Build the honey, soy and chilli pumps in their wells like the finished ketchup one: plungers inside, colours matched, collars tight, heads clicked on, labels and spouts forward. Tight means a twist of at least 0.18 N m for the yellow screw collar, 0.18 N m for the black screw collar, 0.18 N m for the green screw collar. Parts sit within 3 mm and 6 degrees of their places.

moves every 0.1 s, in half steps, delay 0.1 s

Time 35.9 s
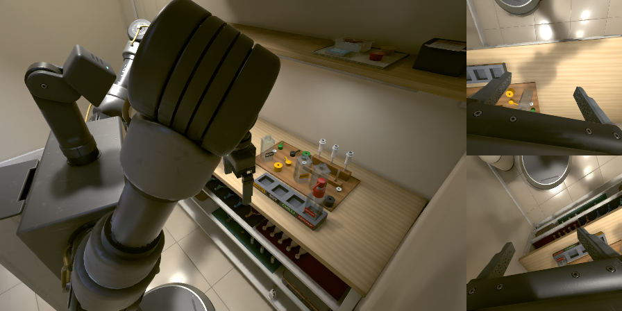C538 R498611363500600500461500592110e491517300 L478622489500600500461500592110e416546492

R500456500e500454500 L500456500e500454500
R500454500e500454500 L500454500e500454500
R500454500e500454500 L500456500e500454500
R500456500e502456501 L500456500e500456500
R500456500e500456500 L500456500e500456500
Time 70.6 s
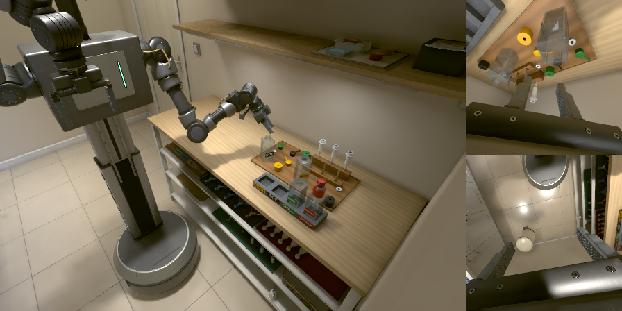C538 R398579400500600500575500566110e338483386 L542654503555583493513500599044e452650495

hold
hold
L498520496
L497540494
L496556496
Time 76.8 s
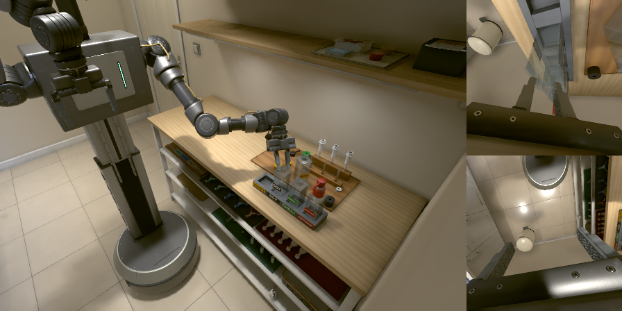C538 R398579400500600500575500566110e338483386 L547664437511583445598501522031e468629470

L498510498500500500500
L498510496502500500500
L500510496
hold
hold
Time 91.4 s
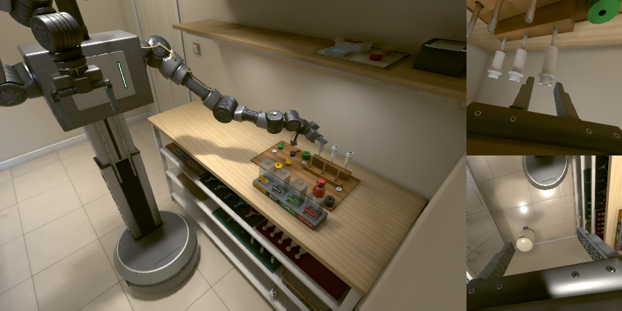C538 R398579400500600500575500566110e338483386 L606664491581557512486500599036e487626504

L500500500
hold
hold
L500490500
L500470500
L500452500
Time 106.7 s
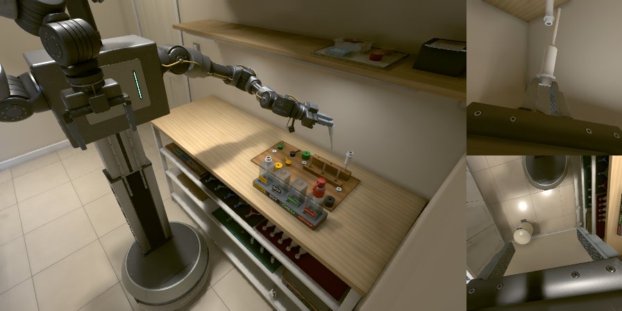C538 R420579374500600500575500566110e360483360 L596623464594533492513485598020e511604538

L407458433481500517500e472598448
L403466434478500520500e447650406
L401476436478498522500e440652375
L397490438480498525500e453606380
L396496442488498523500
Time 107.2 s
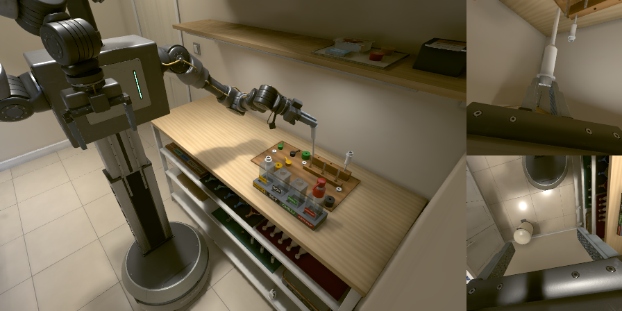C538 R420579374500600500575500566110e360483360 L570615447587546485514505599020e501632517

L394514448496502522500
L399526458505504516500
L422542472511506509500
L451554482516506505500
L477562492512504503500
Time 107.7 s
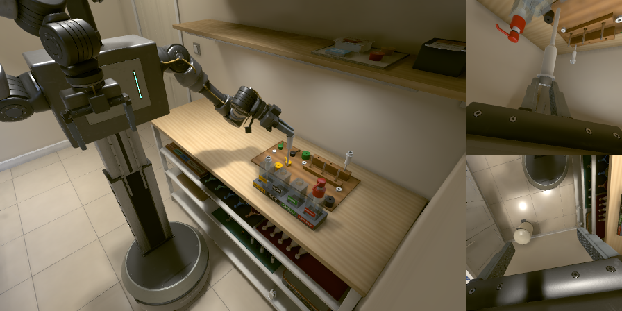C538 R420579374500600500575500566110e360483360 L549622438581556485516502599020e499636509

L490562495
L498560500
L500554500
L500550500
L500548498
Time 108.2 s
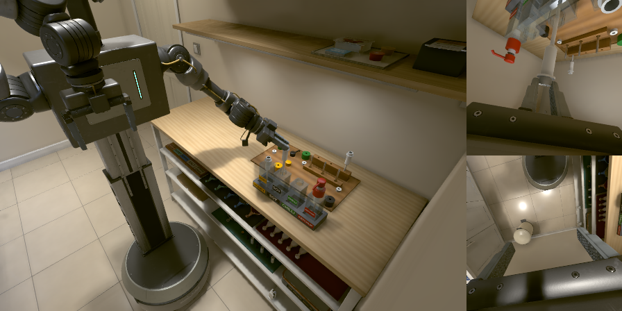C538 R420579374500600500575500566110e360483360 L548635438581557486517500599020e500633516

L500544498
L500536500
L500522500
hold
hold
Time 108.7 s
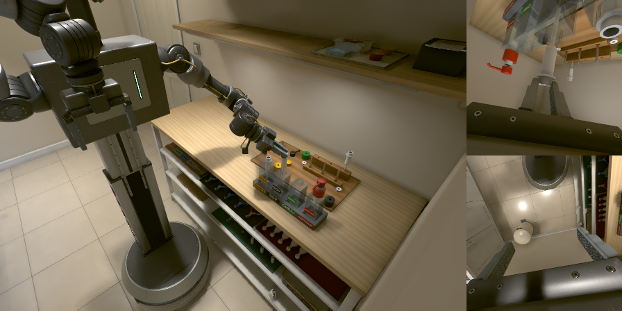C538 R420579374500600500575500566110e360483360 L548644437581557486517500599020e504628520

hold
L498506500
L498514500
L498520500
L498524500
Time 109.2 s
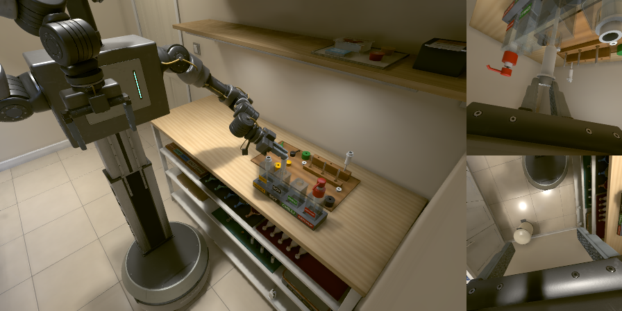C538 R420579374500600500575500566110e360483360 L548645437581557486517500599020e505627521

L498534498
L500546498
L500554498
L500554500
L500544500
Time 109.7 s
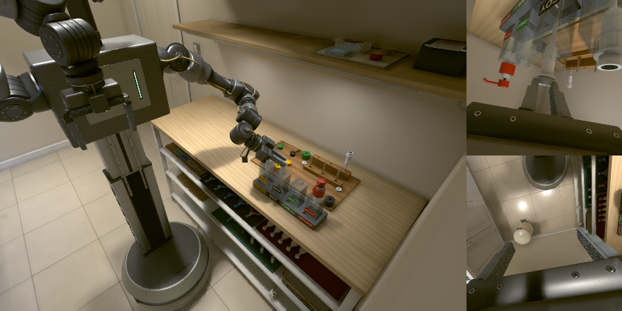C538 R420579374500600500575500566110e360483360 L548657437581557486517500599020e514616518

L500528502
L498514502
hold
hold
L500500500
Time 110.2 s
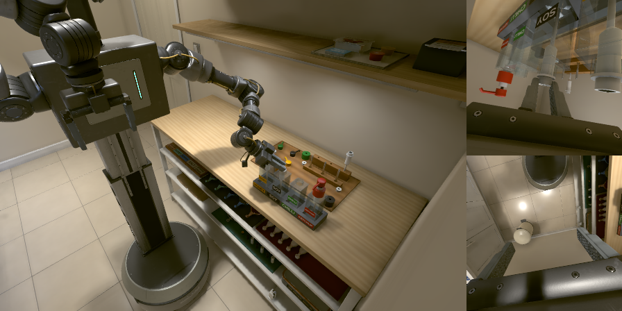C538 R420579374500600500575500566110e360483360 L548660437581557486517500599020e517613517

hold
hold
L500500500500500500514
hold
hold
hold
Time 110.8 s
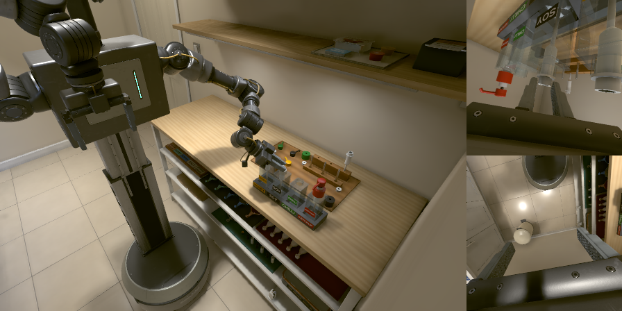C538 R420579374500600500575500566110e360483360 L548660437581557486517500599033e517613517

hold
hold
L500486498
L500460498498500500500
L515444507496496500500
L542442521492492501500
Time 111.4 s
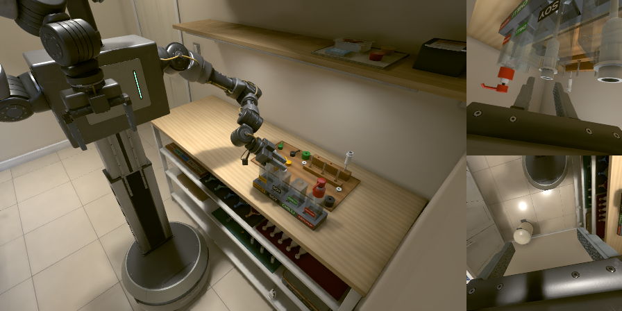C538 R420579373500600500575500566110e360483360 L549655437581557486516501599034e512618520

L574452532492488501500
L595468538494488502500
L607482541498488502500
L613492541500488504500
L613500539504488506500
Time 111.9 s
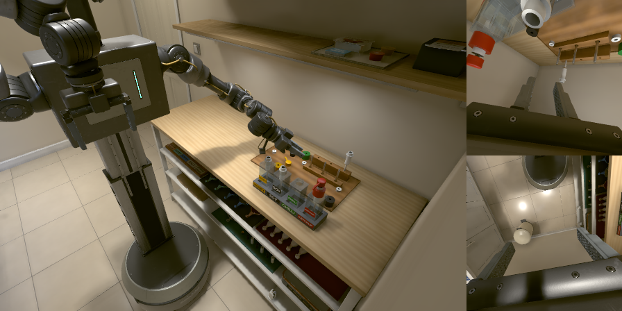C538 R420579374500600500575500566110e360483360 L571648447580559492506505600034e504626523

L613502537504490506500e524488474
L614506535504490504500e542466477
L616508535506490504500e548456478
L614510535506490502500
L614510533506488502500
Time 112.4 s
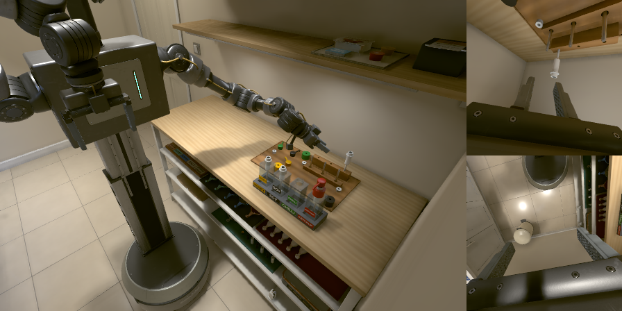C538 R420579374500600500575500566110e360483360 L599650456578563501497502600034e512620516

L614512533506488500500
L612512531504488498500
L604510530503490492500
L590506525499490486500
L565502519499492486500
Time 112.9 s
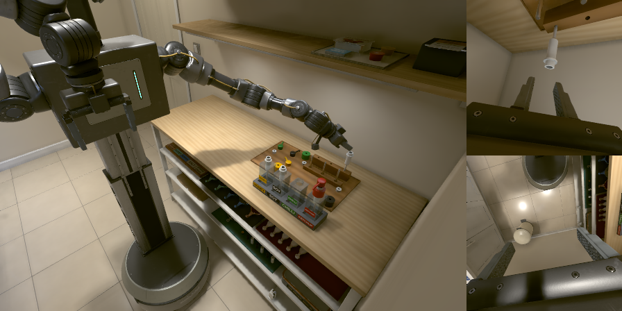C538 R420579374500600500575500566110e360483360 L623653463578562510489499599034e519613507

L533498509
hold
hold
hold
L498516502
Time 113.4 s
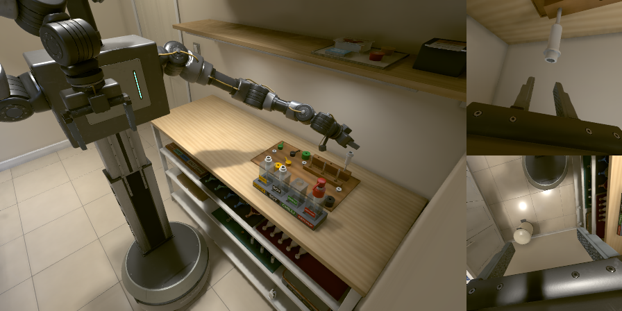C538 R420579374500600500575500566110e360483360 L629653464581558512486500599034e522611502

L500534504
L500546502500500498500
L500544500
L498536500
L498524502
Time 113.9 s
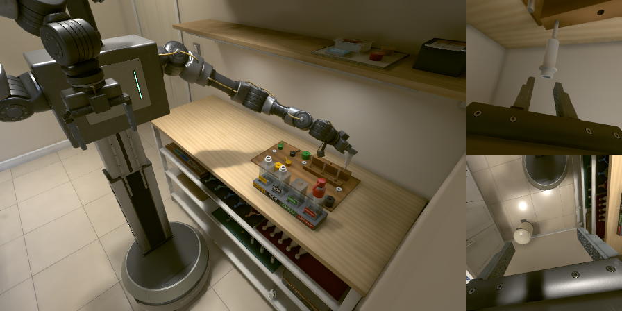C538 R420579374500600500575500566110e360483360 L629662465581557512486500599034e521613499

L498512500
hold
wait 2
L500498500500500500480
hold
hold
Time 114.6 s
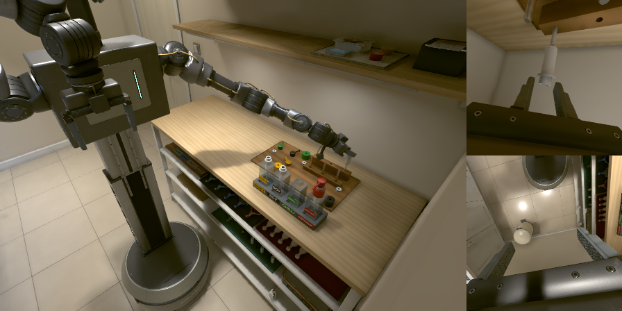C538 R420579374500600500575500566110e360483360 L629664465581557512486500599034e520614498

hold
hold
hold
L500490500500500500493
L500470500500500500504
L500454500e508482523
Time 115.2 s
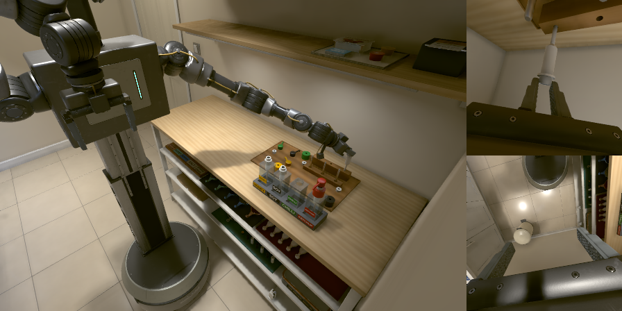C538 R420579374500600500575500566110e360483360 L629663465581557512486500599021e520614498

L498446500
L500444502502500500500
L498446502506502498500
L494442498519506493500
L483436491533512489500
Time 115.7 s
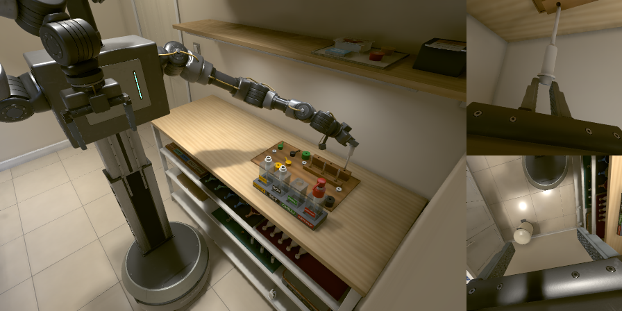C538 R420579374500600500575500566110e360484360 L629650465582556513487497599021e522610503

L463426483541516487500
L442420473541518489500
L424422466537518493500
L417426461528518496500
L411436455518518501500
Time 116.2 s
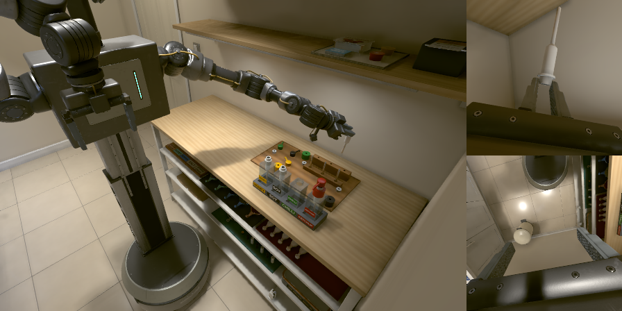C538 R420579374500600500575500566110e360484360 L615630458589543516500465594021e523603514

L408440449508520507500
L404450442499520510500
L404454442491520511500
L401462438485522515500
L401470436478522518500
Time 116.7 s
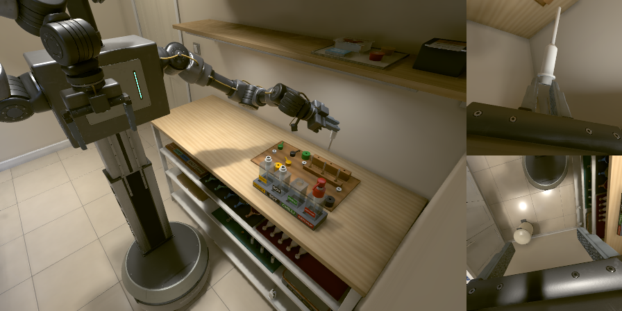C538 R420579374500600500575500566110e360484360 L594618446587549501518466592021e517616511

L403484434475522518500
L405492430473522518500
L409504429471522516500e384554320
L414516425471522516500e382532338
L429534434477522510500e393522387
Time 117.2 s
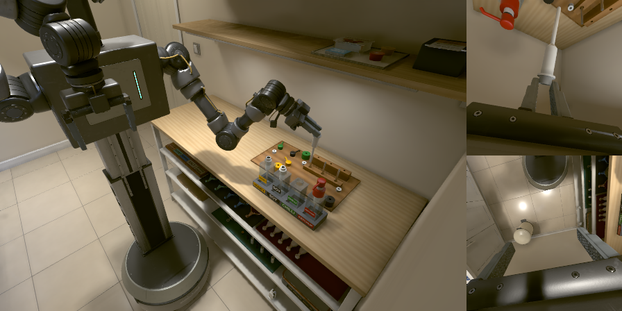C538 R420579373500600500575500566110e360483360 L569616428575558470541493591021e485643463

L453548454486518505500e418524449
L476558476492510501500e445528506
L493562491496504500500
L500560498
L502556500
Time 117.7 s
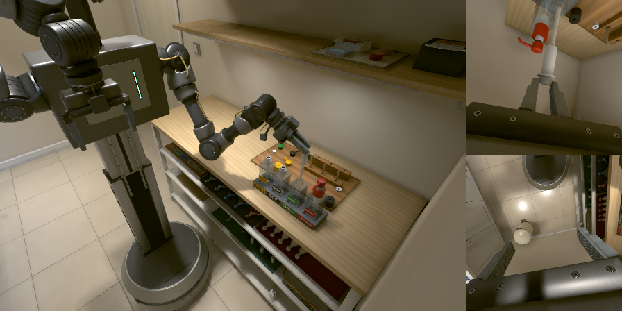C538 R420579373500600500575500566110e360483360 L562628421571557460549500587021e474648461

L500552498
L498550498
L496546498
L498542500
L500530500
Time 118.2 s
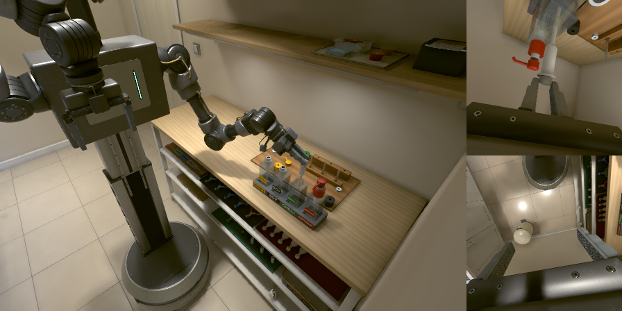C538 R420579374500600500575500566110e360483360 L562640421571557460549500587021e477652484

hold
L498504500
L498500500
hold
L500500500
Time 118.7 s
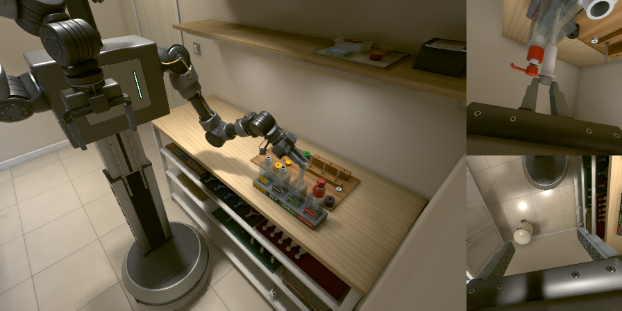C538 R420579373500600500575500566110e360483360 L562643421571557460549501587021e478652490

L498506500
L498514500
L496520500
L496524498
L498536498
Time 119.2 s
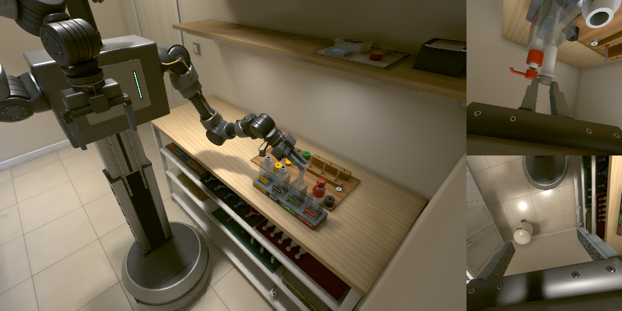C538 R420579374500600500575500566110e360483360 L562647421571557460549501587021e479651495

L500548500
L500554502
L498552502
L498542502
L498528500
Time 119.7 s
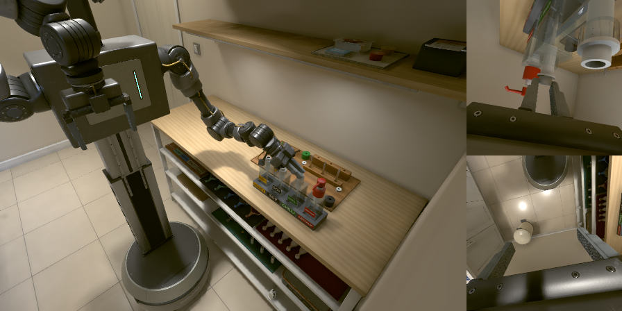C538 R420579374500600500575500566110e360483360 L562658421571557460549500587021e478651503

hold
L500504498
hold
L500500500
hold
L500500500500500502513
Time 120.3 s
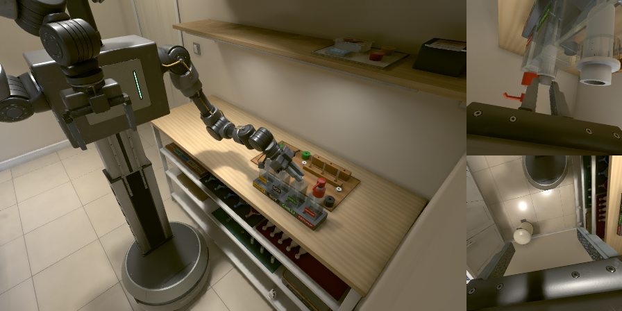C538 R420579374500600500575500566110e360483360 L562660421571557460549500587021e478651503

L500500500
hold
hold
L500486502500500500491
L502460502500498500500
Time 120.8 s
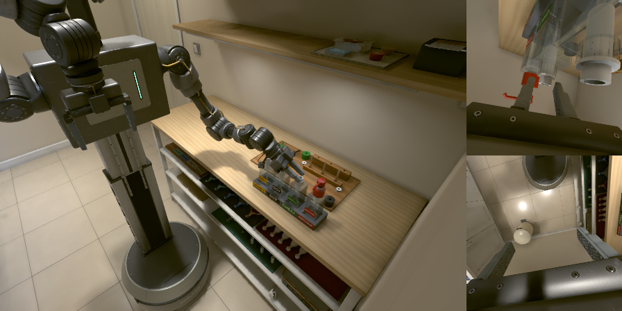C538 R420579374500600500575500566110e360483360 L562660421571558460549501587034e478651502

L513450511500494504500
L534464527501486512500
L556492549502480520500
L573518566504474526500
L580534581504470530500
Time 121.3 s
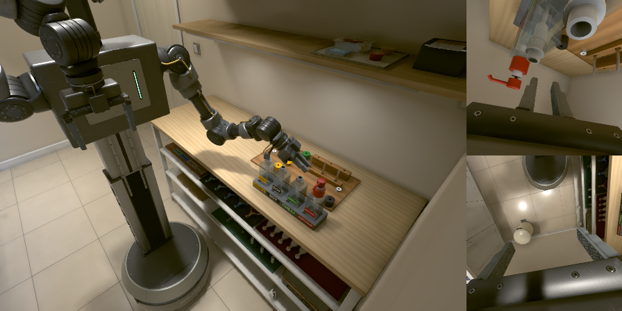C538 R420579374500600500575500566110e360483360 L571654429568566469537505593025e480651489

L579538586506468531500
L577536590506468531500
L579534592508466531500
L577532592508464529500
L577532592510464529500
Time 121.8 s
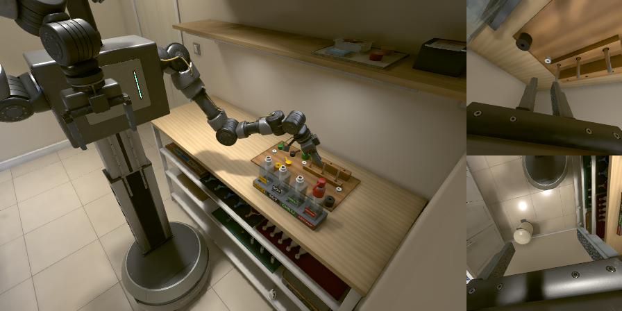C538 R420579374500600500575500566110e360483360 L591663451554583489509507599025e494642484

L573530586510466525500
L566526575510470521500
L546518554507478513500
L522508528
hold
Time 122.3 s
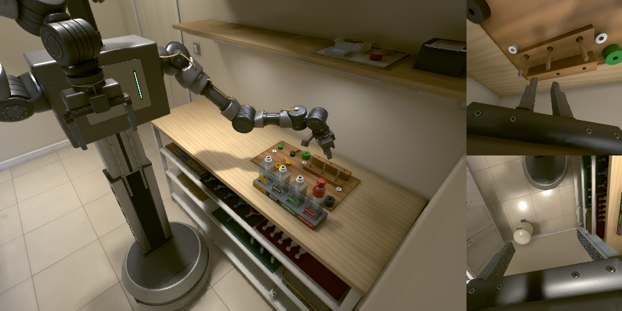C538 R420579374500600500575500566110e360483360 L604669466541591505487500599025e508630487

L498498498502500500500
hold
L500498500500500500500
hold
hold
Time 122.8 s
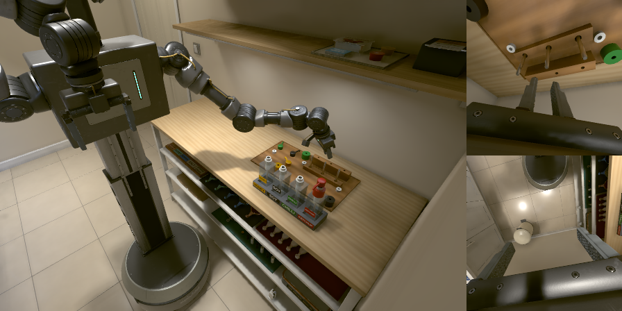C538 R420579374500600500575500566110e360483360 L604669466541591506487500599025e509629487

L500524500
L500546500500500498500
L500564500
L502564498
L500552500
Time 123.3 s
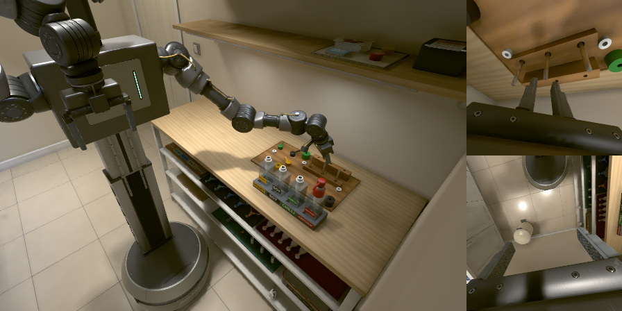C538 R420579374500600500575500566110e360483360 L604680466542591506487500599025e508630488

L500536500
L498516500
hold
hold
L500500500
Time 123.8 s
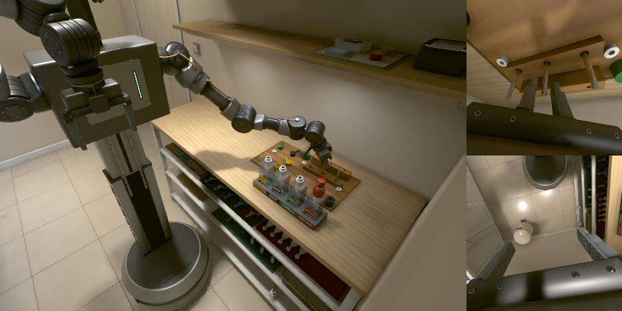C538 R420579374500600500575500566110e360483360 L604684466542591506487500599025e508630488

hold
L500500500500500500476
hold
hold
hold
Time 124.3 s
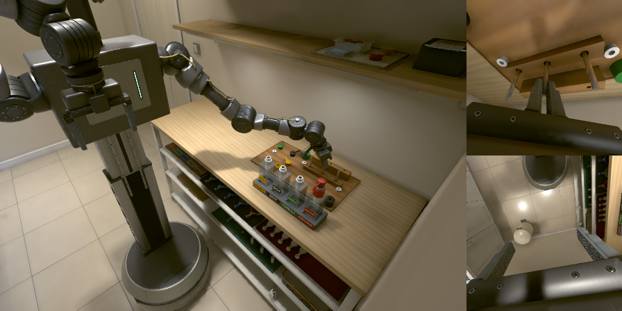C538 R420579374500600500575500566110e360483360 L604684466542591506487500599008e508631488

hold
hold
L500488500
L500470500
L500450500500500496500
L500438498501502492500
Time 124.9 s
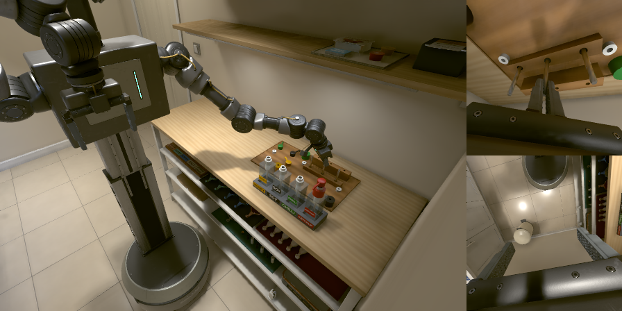C538 R420579374500600500575500566110e360483360 L605681466542591506487500599007e508631488

L497430482501506484500
L491422459504510474500
L483420432504512472500e485514517
L475424414504510476500
L470432401503508486500
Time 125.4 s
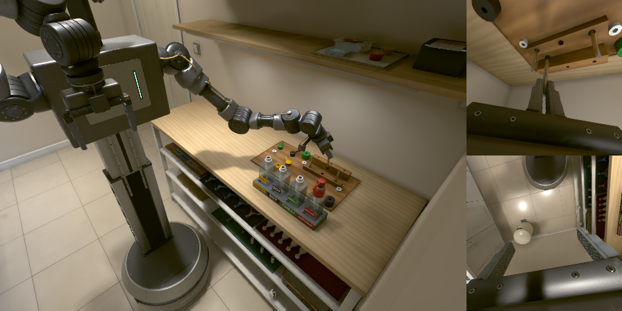C538 R420579374500600500575500566110e360483360 L602661455559581504494499600007e505634491

L462444395500506494500
L462450397500506502500
L462458403500504506500
L472468428499502508500
L485484461
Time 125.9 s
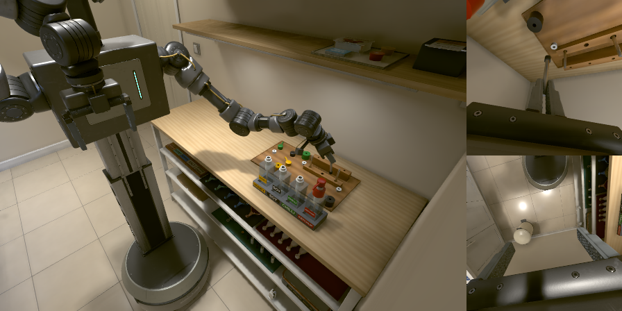C538 R420579373500600500575500566110e360483360 L594650433559581503498498600007e507631482

hold
L500500502
hold
hold
B494500500
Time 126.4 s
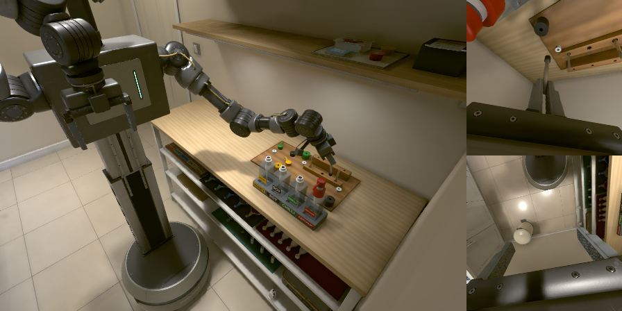C538 R420579374500600500575500566110e360483360 L593649430558582502498499600007e507630478

B482500500
B469500500
B458500500
B448500500
B441500500
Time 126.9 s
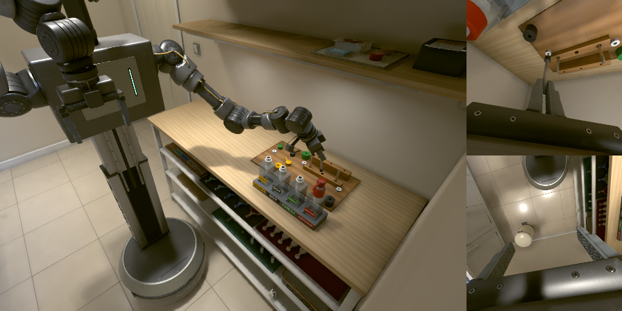C538 R411579384500600500576500566110e352483369 L584650440557582502498498600007e500630487

B436500500
B435500500
B436500500
B439500500
B446500500
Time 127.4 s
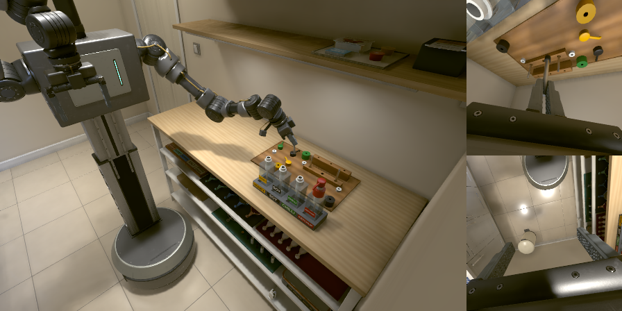C538 R388579410500600500576500566110e330483394 L561649467558582502498499600007e478630512

B454500500
B465500500
B477500500
B490500499
hold
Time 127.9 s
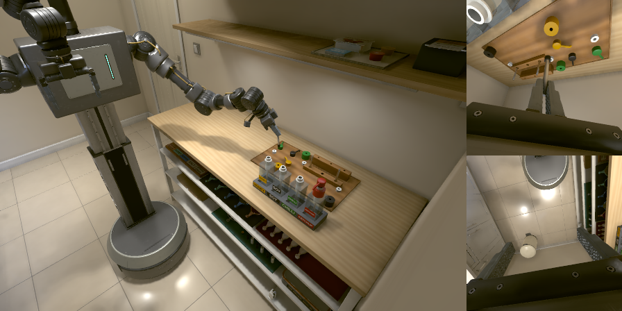C538 R375578426500600500576500566110e315483412 L548648482558582502498499600007e463630530

hold
hold
hold
hold
hold
